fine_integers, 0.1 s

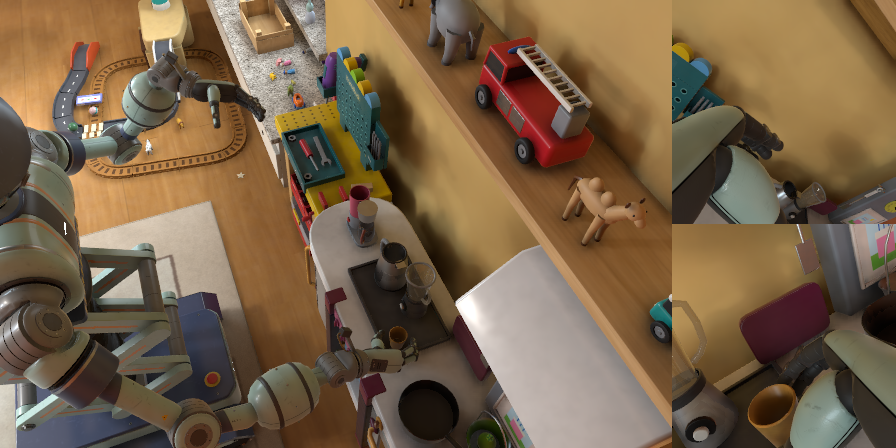R 744 -292 47, 55 61 -57, 74 -67 1, 63, tips 15 8 125, 23 86 126, 6 86 125, -10 40 67. L 524 205 429, 18 -95 -25, -96 -23 17, 96, tips 15 12 123, 21 -106 124, 4 -106 125, -13 -107 122. Camera 408 -784 1318, 20 56 -80, 94 -35 0
74384,-29212,4655,-22777,-10197,-11957,6276,1504,823,12451,2348,8604,12571,603,8594,12533,-1011,4027,6652,52437,20522,42910,16266,-11185,10844,9600,1501,1195,12310,2112,-10563,12425,396,-10616,12531,-1257,-10692,12153

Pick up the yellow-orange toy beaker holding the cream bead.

74376,-29221,4661,-22775,-10190,-11958,5463,1504,1323,12451,2348,8204,12571,603,8093,12533,-987,4030,6685,52432,20518,42913,16263,-11186,10853,9600,1500,1194,12310,2112,-10563,12425,396,-10616,12531,-1257,-10692,12153
